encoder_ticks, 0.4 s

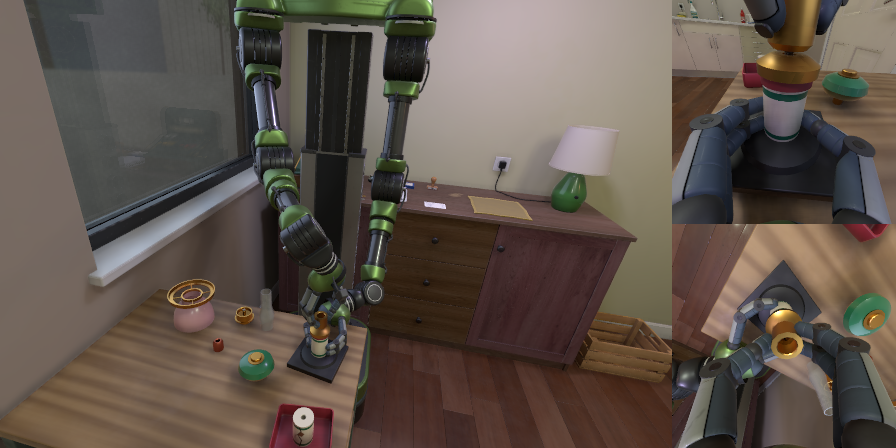R joints -28 32 53 35 -94 77, 549 85 890, 4 -6 -100, 65 -76 7, 21, tips 0 -19 145, 12 19 146, -12 19 146. L joints -6 3 41 122 -55 -50, 548 83 801, 97 -18 -13, -18 -98 -2, 33, tips 0 24 144, 12 -26 146, -12 -26 146. Torso joints 736. Base. Camera 1175 178 1420, -91 -11 -41, -14 99 6
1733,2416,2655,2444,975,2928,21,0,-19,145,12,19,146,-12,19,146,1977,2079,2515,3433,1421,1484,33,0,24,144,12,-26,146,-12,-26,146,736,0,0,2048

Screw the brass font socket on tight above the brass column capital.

1722,2307,2832,2372,1268,3486,6,0,17,124,12,-9,132,-12,-10,132,1978,2091,2485,3438,1415,1483,18,0,4,137,12,-8,141,-12,-8,141,735,0,0,2048
